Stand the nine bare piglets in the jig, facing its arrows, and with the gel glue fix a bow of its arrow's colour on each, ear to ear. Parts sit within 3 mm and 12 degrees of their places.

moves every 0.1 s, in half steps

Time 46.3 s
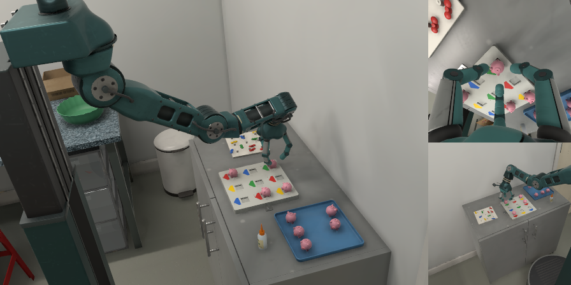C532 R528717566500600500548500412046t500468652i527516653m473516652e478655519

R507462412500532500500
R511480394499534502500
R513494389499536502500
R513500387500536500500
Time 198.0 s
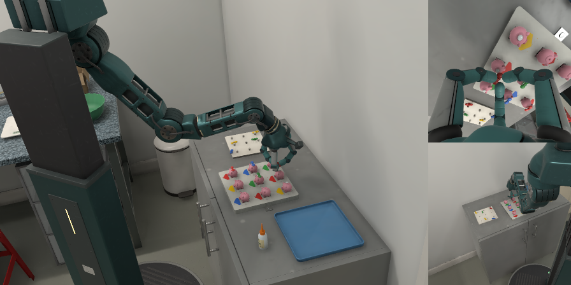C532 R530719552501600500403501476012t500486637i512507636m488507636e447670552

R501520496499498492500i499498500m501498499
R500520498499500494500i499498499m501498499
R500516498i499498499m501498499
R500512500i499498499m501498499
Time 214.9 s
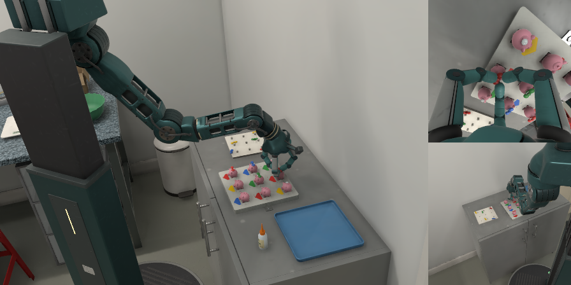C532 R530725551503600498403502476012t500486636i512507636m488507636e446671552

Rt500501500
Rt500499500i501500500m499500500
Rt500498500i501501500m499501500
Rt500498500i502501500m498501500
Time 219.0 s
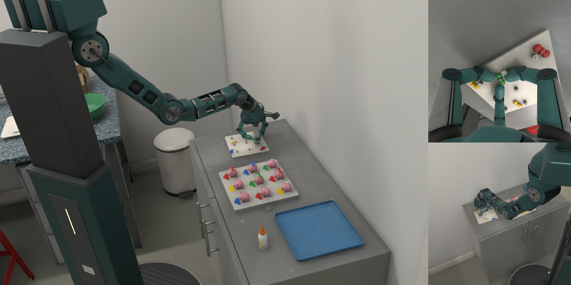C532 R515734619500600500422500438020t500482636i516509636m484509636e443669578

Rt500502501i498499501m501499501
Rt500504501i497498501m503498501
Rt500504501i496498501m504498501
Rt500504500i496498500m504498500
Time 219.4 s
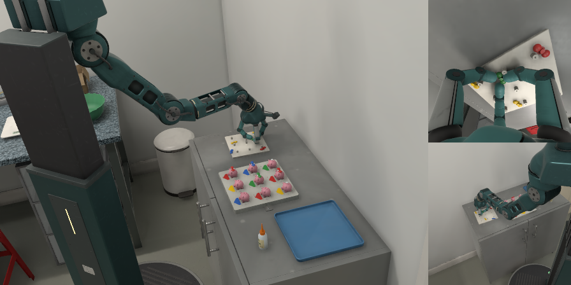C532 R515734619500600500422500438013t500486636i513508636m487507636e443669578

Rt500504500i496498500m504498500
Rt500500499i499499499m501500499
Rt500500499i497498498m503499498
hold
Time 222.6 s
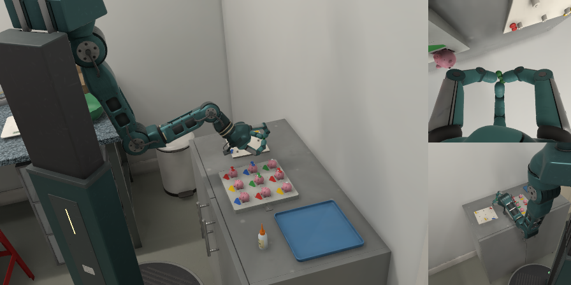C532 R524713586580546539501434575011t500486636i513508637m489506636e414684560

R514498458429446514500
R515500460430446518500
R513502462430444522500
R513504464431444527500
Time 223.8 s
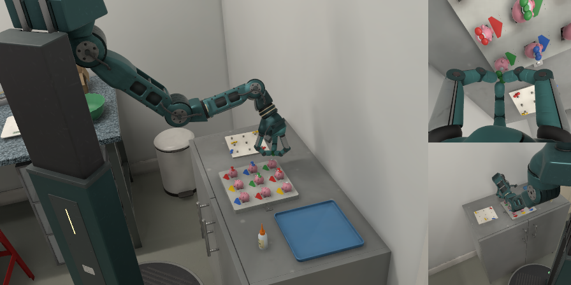C532 R528719570499600500429500570011t500486636i513508637m489506636e452665567

hold
hold
R498508498494496499500
R495516497490492499500
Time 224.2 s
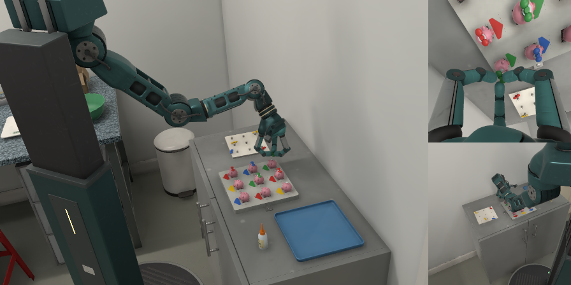C532 R528720569500600497427502569011t500486636i513508637m489506636e451665568

R496520499490494501500
R498520498494496501500
R500514500
R498512500
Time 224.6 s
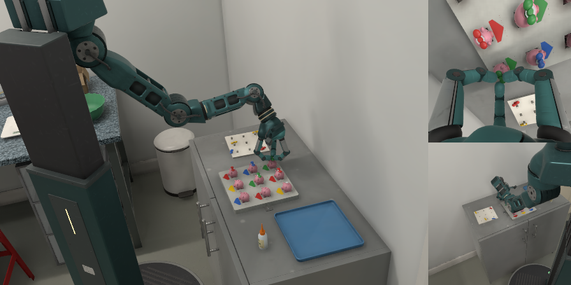C532 R528723569499600493426504567011t500486636i513508637m489506636e451666568

R500508500
R500506500
hold
R500500500
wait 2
Ri498499498m501499499
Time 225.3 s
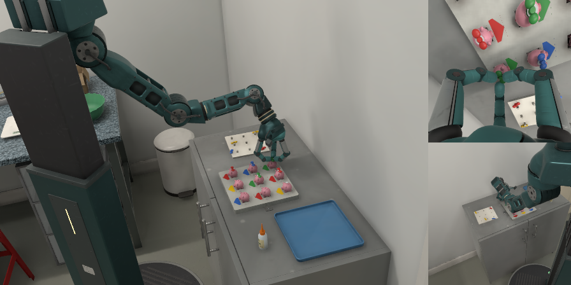C532 R528724569500600494426504567011t500486636i513508637m489506636e451666568

Rt500498500i500500499m498501500
Rt500496500i502501499m496502500
Rt500495500i503502500m495503500
Rm496502501
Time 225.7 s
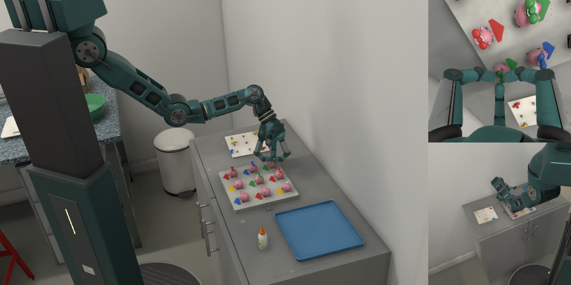C532 R528724569500600494426504567017t500482636i514508636m486508636e451666568

hold
hold
hold
R498488500
R497474505500502500500
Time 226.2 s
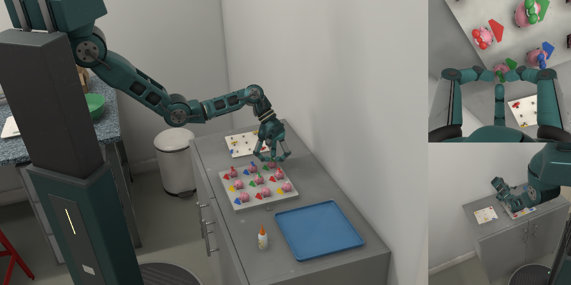C532 R528724569500600494426504567021t500481636i516509636m484509637e451666568

R481464527500504500500
R463462553502506500500
R446474578504506499500
R436486591504506499500
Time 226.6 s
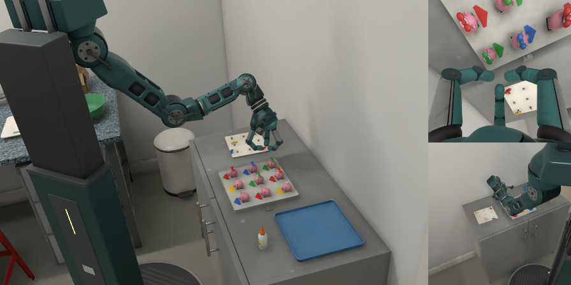C532 R521717579500600495428504569021t500481636i516509636m484509637e446668572

R433496598504508499500
R433500598504508501500
R434500598504508501500
R436502595504508501500
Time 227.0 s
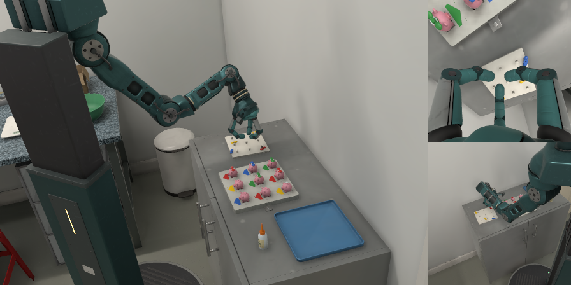C532 R506716600500600498432502573021t500481636i516509636m484509637e439671580

R439506589504506501500
R446512576502506502500
R465516551502504500500
R482516529502502500500
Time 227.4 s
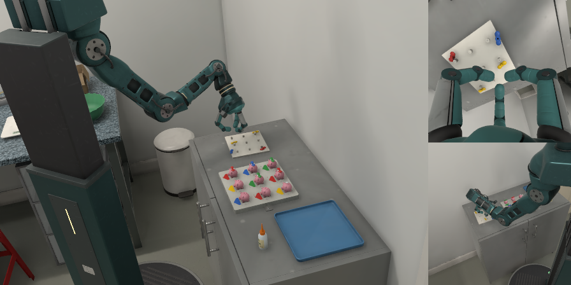C532 R495718616501600499435501576021t500481636i516509636m484509637e434671587

R493512511
R498504502
hold
hold
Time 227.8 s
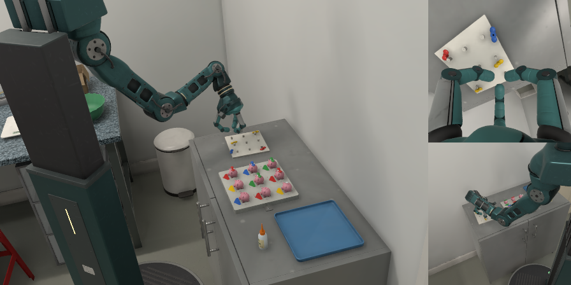C532 R495720617501600500436500576021t500481636i516509636m484509637e434671587

R500512500500506502500
R500528500500510502500
R502544500500512500500
R502552498500512500500
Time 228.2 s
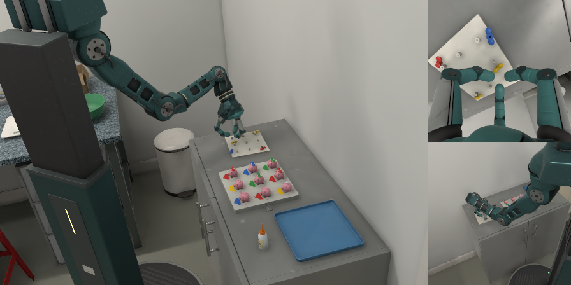C532 R495727617500600500441500581021t500481636i516509636m484509637e435670588

R500546498500508500500
R500532500
R500522502
R500518502
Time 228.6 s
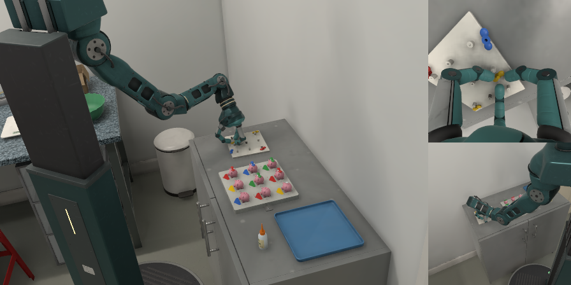C532 R495733617500600500443500582021t500481636i516509636m484509637e435669588

hold
hold
R498504498t500503501i498499501m502499501
R498504498500500500500t500505501i496498501m504498501
hold
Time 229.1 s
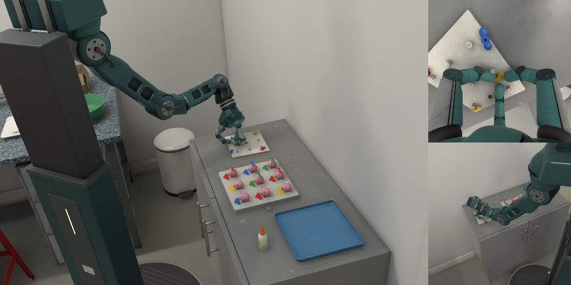C532 R495734617500600500443500582016t500484636i514508636m486508636e435669588

Rt500504500i496498500m504498500
Rt500504500i496498500m504497500
Rt500500499i499499499m501499499
Rt500501498i497499497m503498497
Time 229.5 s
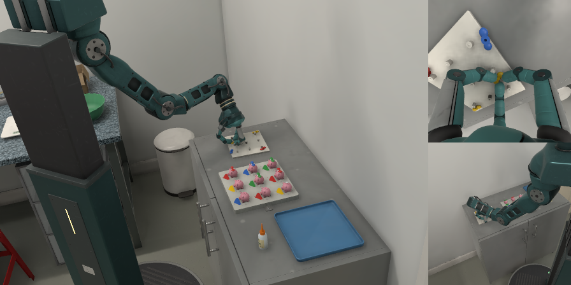C532 R495733617500600500443500582012t500486637i512507637m488507637e435669588

hold
Ri498499499m502499499
hold
hold
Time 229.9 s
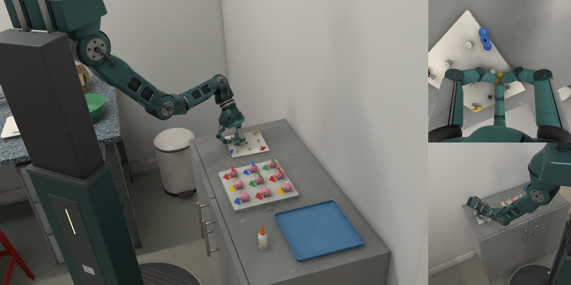C532 R495734617500600500443500582011t500485636i512507636m488507636e435669588

R500494498
R500484498502502498500
R500478498516508486500m501499499
R497474496532516471500
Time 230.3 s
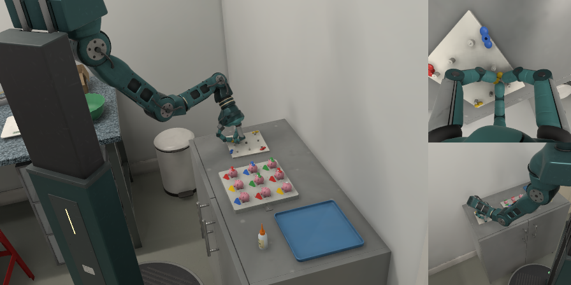C532 R495731617504600505445499584011t500485636i512507636m489507636e433672586

R495466491547530461500m501499499
R496456484557544456500
R503452475561554459500
R510456466562558465500
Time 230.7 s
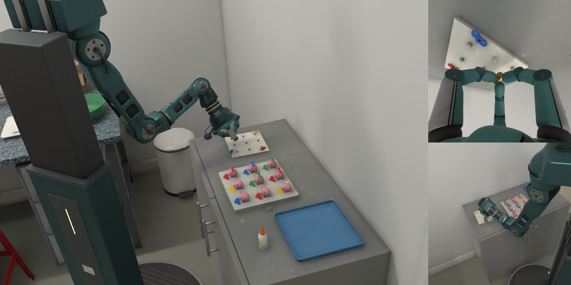C532 R495722615539585535468477592011t500485636i512507636m489507636e417682571

R516464455561564474500
R521474449560568480500
R525486444558572484500
R526494440557572488500
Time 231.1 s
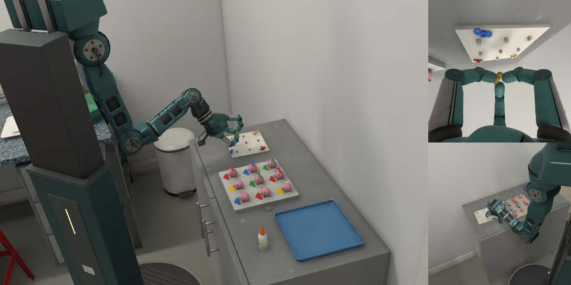C532 R500716605570559539505440580011t500485636i512507636m489507636e407685561

R526498440555574492500
R528500440556574494500
R528504442556574494500i499498499m500499500
R528502442555576492500i499498499m500499500
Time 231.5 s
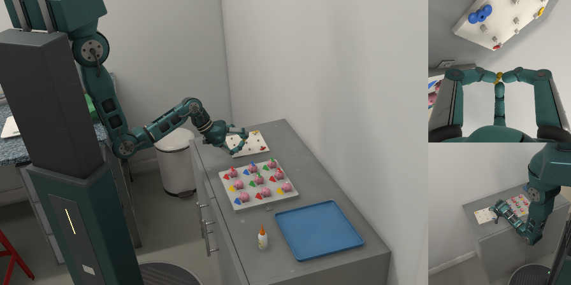C532 R507715591589543517535414538011t500485636i512507636m488507636e404685558

R528500442554576495500i499498499m500499500
R529500444554574497500i499498499m501498499
R529500446556574496500i499498499m501498499
R527500446556574496500i499498499m500498499
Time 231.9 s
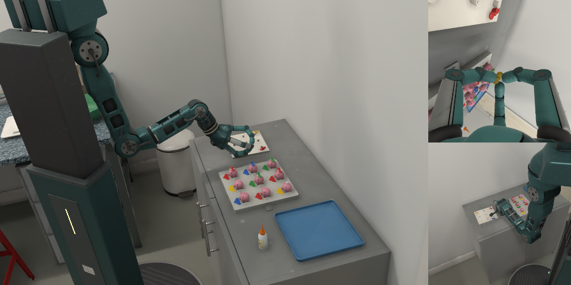C532 R513715578590540483537409480011t500485636i512507636m488507636e407685559

R529498446556574496500i499498499m500498499
R529498446556574496500i500498499m500498499
R529498448556574496500i500498499m500498499
R527498448556574496500i500498499m500498499
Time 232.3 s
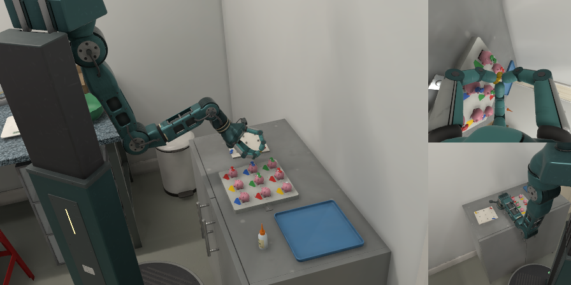C532 R519715566574551456509427432011t500485636i512507636m488507636e415684561

R527498448556574498500i499498499m500498500
R527496448556574498500i499498499m500498500
R527496448557572500500i499498500m500498500
R527498446559572500500i500498499m500498499
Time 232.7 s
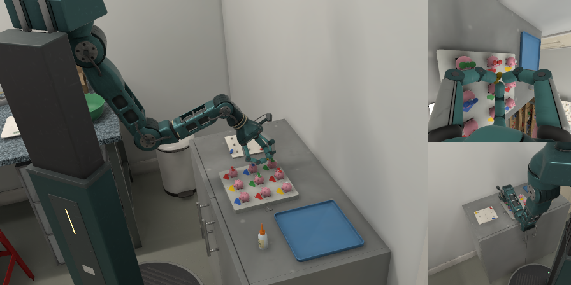C532 R524715555547571448465461415011t500485636i511507636m488507636e427680560

R527498446559572500500i500498499m500498499
R527498446559572502500i500498499m500498499
R527500448557572504500i500498499m500498499
R525502446557572506500i500498500m500498500
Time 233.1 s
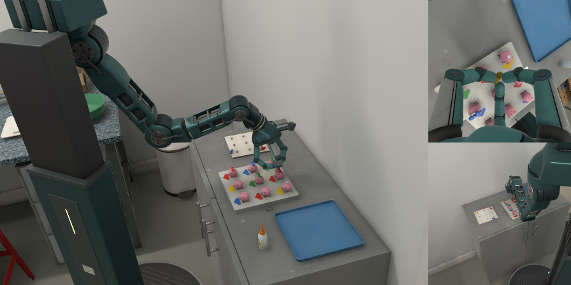C532 R529716543521591465424493435011t500485636i512507636m488507636e439675554

R524506450556568511500i499498500m500498500
R520510455550562513500i499498500m500498500
R514512470538546513500i499498499m500498499
R508512485524528511500i500498499m500498499
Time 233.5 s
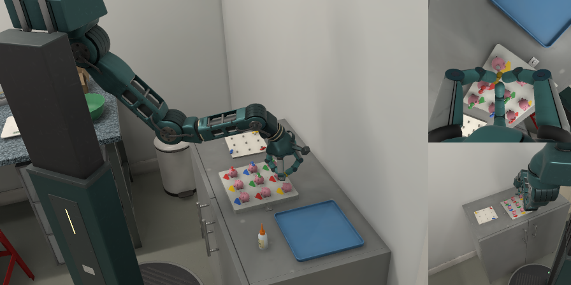C532 R533718535503600495403502474011t500485636i511507637m488507636e449667545

R501506496511512507500i500498499m500498500
R500502500i500498499m500498500
R498500502500500500500i499498499m500498500
Ri499498499m500498499
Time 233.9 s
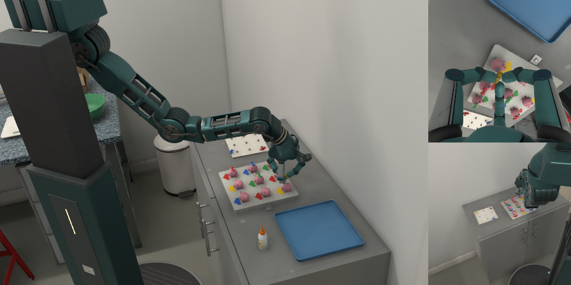C532 R533719535500600500402500479011t500485636i512507636m488507636e451666544

R500502500i499498499m500498499
R502510498496504501500i500498499m500498499
R504516497494508499500i500498499m500498499
R504518497496508499500i499498499m500498499
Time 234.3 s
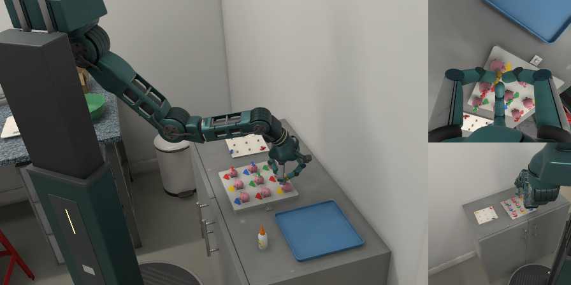C532 R534721534500600498402500482011t500485636i512507636m488507636e451666545

R502518498t500503499i499498499m500498500
R502514498498502500500i499498499m500498500
R500510500t500502499i499498499m500498500
R500508500i499498499m500498499
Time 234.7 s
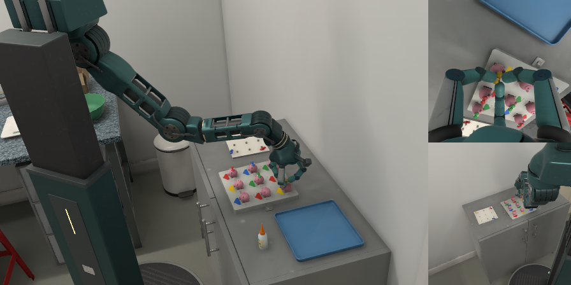C532 R534724534500600497401500485011t500485637i512507636m488507636e452666545

R500506500i499498499m500498499
R500502500i499498499m500498499
Ri499498499m500498499
Ri500498499m500498499
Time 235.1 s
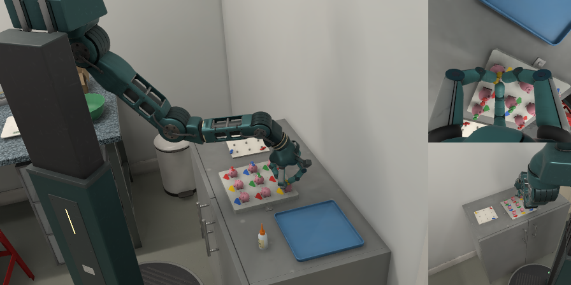C532 R534725534500600497401500485011t500485636i512507636m488507636e452666545

Ri500498499m500498499
Ri500499499m500499499
Rt500501500i500499500m500499500
Rt500499500i501500500m499500500
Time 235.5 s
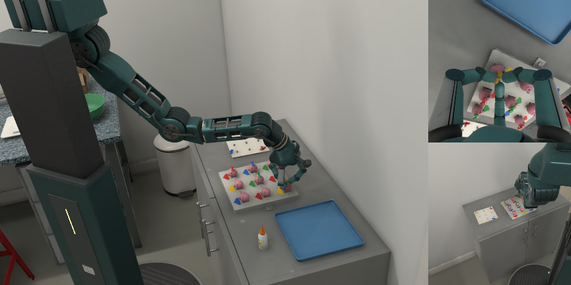C532 R534725534500600497401500485012t500485636i512507636m488507636e451666545

Rt500498500i501501500m499501500
Rt500497500i502501500m498501500
Rt500497500i503502500m497502500
Ri503502500m497502500
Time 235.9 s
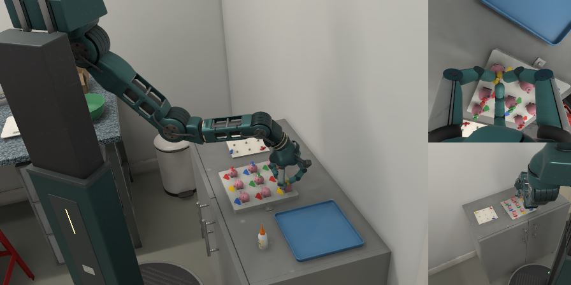C532 R534725534500600497401500485017t500482637i514508636m486508636e451666545

hold
hold
hold
R500492500
R498482502
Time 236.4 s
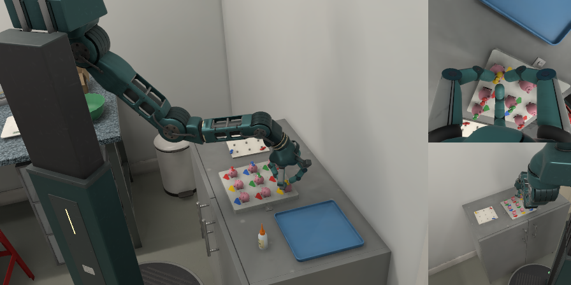C532 R534724534500600497401500485020t500481636i516509636m484509636e451666545

R496476515502496500500i501500500
R494476531502492500500
R491484550502490500500
R487496564502488502500
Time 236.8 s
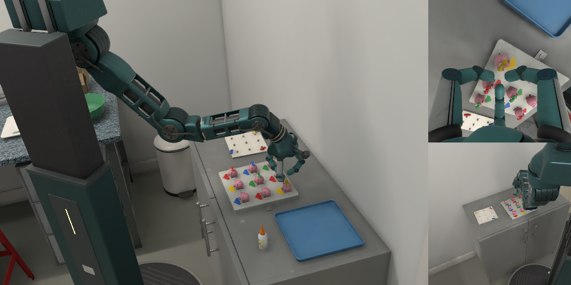C532 R533719540501600498402500480021t500481637i516509636m484509636e450667547

R485506565504490501500
R489508554504492499500
R492516531502494500500
R496522513
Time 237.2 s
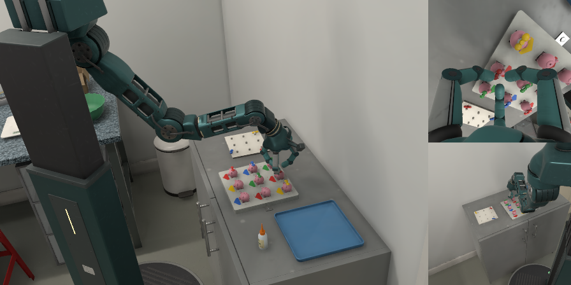C532 R530721551500600500404500474021t500481637i516509636m484509636e447670551

R500520502
R502514500
R500508500
hold
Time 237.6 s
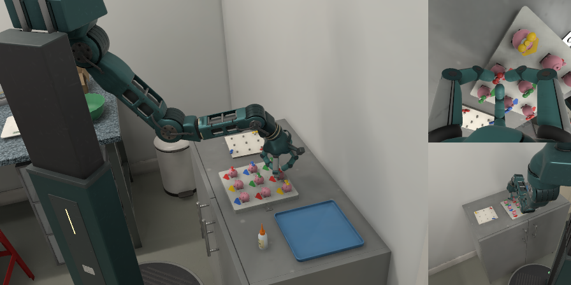C532 R530725551500600500404500473021t500481637i516509636m484509636e447670551

hold
Rt500503500i498499500m502499500
Rt500505500i496498500m504498500
Rt500505500
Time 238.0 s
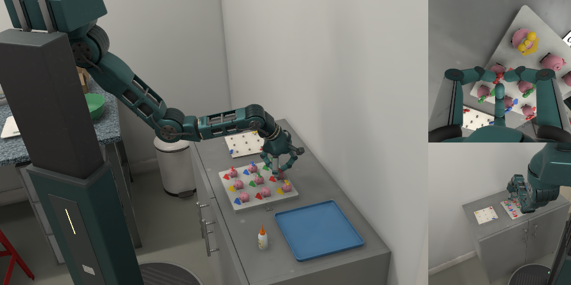C532 R530725551500600500404500473015t500485637i514508636m486508636e447670552

Rt500504500i496498500m504498500
R500500500t500502500i496498500m504498500
Rt500501499i499499499m501499499
Rt500501498i498499498m502499498
Rt500502498
